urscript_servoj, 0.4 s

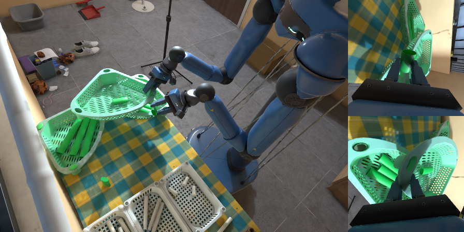R joints -14 4 120 14 -85 68, 532 -46 144, 52 38 -76, 58 50 65, 25. L joints -25 -9 140 -20 -82 -95, 478 111 214, 79 -1 -61, 56 -40 73, 32. Torso joints 566. Base. Camera 457 650 922, -7 -58 -81, -99 -6 13
servoj([-0.2471, 0.0643, 2.0861, 0.2462, -1.4860, 1.1870]) # right
rq_move(188) # right
servoj([-0.4390, -0.1551, 2.4480, -0.3433, -1.4295, -1.6512]) # left
rq_move(169) # left
set_torso([0.566])
set_base([0.000, 0.000, 0.0000])

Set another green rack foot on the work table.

servoj([-0.2465, 0.0603, 2.0886, 0.2472, -1.4774, 1.1850]) # right
rq_move(255) # right
servoj([-0.3792, -0.5485, 2.4214, -0.4050, -0.8857, -2.0732]) # left
rq_move(176) # left
